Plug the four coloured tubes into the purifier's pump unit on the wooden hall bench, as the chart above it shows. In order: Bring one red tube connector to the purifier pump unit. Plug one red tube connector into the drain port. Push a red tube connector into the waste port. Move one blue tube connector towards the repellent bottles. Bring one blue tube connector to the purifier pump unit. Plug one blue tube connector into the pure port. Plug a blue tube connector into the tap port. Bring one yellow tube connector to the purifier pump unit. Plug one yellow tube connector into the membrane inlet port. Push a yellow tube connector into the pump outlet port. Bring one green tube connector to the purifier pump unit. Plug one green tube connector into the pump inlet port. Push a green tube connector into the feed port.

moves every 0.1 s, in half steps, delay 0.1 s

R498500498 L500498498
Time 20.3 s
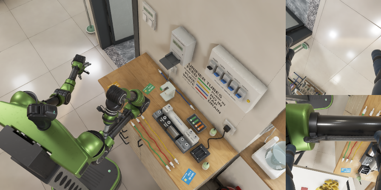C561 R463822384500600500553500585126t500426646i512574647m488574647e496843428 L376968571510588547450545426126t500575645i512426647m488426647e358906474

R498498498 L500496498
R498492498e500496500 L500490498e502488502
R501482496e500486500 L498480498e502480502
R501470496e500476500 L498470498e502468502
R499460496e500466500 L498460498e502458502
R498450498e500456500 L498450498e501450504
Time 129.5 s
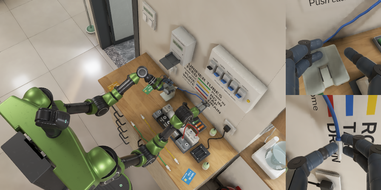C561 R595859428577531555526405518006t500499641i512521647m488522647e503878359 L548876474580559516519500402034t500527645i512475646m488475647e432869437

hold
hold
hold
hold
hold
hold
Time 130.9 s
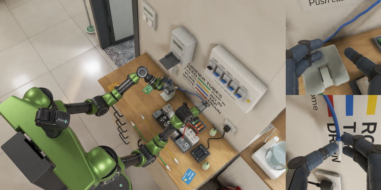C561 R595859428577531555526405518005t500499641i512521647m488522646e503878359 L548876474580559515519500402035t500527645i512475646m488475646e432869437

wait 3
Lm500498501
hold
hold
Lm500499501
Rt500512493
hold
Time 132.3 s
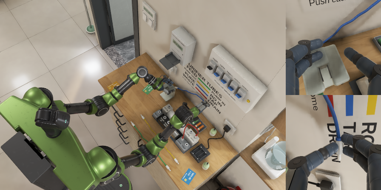C561 R595858428577531555526405518005t500499640i512521647m488522646e503878359 L548876474579559515519500402035t500527645i512475646m488475647e432870437

R488402482526500473500 L450434441501500494500
R479390475529498478500 L438458405501500490500m500501499
R466390465532494488500 L434484380502500488500
R455392458534490501500 L431498368502500486500
R442394450535484511500t500501501i500491497m500492498 L432504364502500486500
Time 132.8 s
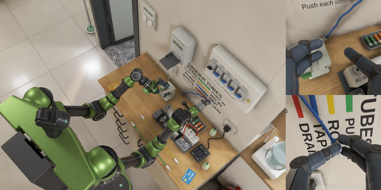C561 R592839424579510560512401501000t500508636i512512645m488514644e503880356 L538868459582555516519500402034t500527645i512475646m488475647e423881427

R435396443534482519500t500487510i500501502m500503503 L430506363502500486500
R440414449530484518500i500499502m500501503 L439506383502500488500
R460446466520488513500i500499502m500500502 L458504424
Ri500496501m500497501 L479500463
R493492495i500495500m500496500
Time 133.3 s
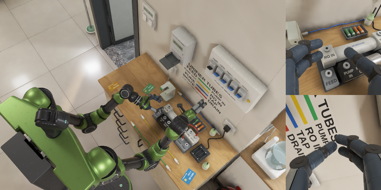C561 R582823415573505569523404483000t500496645i512511647m488514646e508878353 L527869437586548517520500402034t500527645i512475646m488475646e410890415

Ri500495500m500495500
Ri500495500m500495500
Rm500495500
Rm500495500
Rt500504498i500496498m500497499
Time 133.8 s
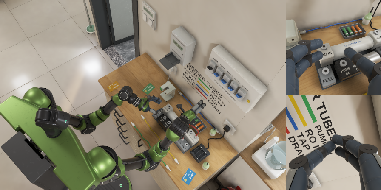C561 R581822415572505569524405482000t500494646i512505647m488508647e508878352 L527869436586548517520500402034t500527645i512475646m488475646e410890414

Rt500511495i500491496m500493497
Rt500516492i500487494m500490495
Rt500516491i500487493m500489494
Rt500507496i500493497m500496498
Rt500502499i500496499m500499500
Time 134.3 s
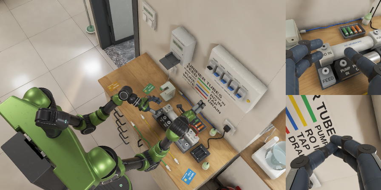C561 R581822415572505569524405482000t500496645i512504647m488506646e508878352 L527869436586548517520500402034t500527645i512475646m488475646e410890414

Rt500498500i500499500m500502501
Ri500499499
Ri500499499
Rt500501499
R496494499 L498494500
R496482499m500499500e500484502 L498482500e502484500
R496466499e500468502 L496468499e500468500
R498450500e500452502 L496450499e500452500
R496436499e504440503 L496438499e504444503
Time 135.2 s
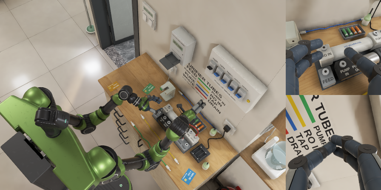C561 R581819415572505569524405482000t500496644i512504646m488505646e508874353 L527866436586548517520500402034t500527645i512475646m488475646e410886414

R496430499e507436505 L496430499e506440503
R496432499e505438505 L498434500e506440503
R498438500e502440502 L498438500e504442503
R498442500e500442502 L498442500e502442500
R496440499e500442502 L496440499e502442502
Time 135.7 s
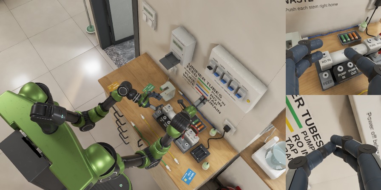C561 R581807415572505569524405482000t500496644i512504646m488505646e509862353 L527853436586548517520500402034t500527645i512475646m488475646e411875415

R496440499e500442502 L496440499e502442500
R496440499e500442502 L496440499e502442502
R496442499e500442502 L496442499e502442500
R496444499e500444500 L498444500e500442500
R496444499e498444500 L498444500e500444500
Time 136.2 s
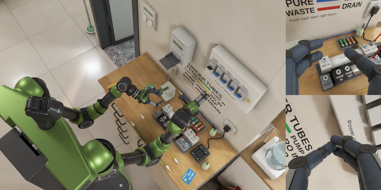C561 R581795415572505569524405482000t500496644i512504646m488505646e509850353 L527842436586548517520500402034t500527645i512475646m488475646e411863415

R496450499e494448499 L498450500e498444500
R496460499e492456497 L496462499e494452497
L496478499
hold
hold
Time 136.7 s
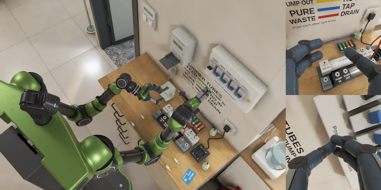C561 R581788415572505569524405482000t500496644i512504646m488505646e508843352 L527834436586548517519500402034t500527645i512475646m488475646e410855414

hold
hold
L496496501
R496496499 L494496503 B500500499
L491496505500498500500 B500500497
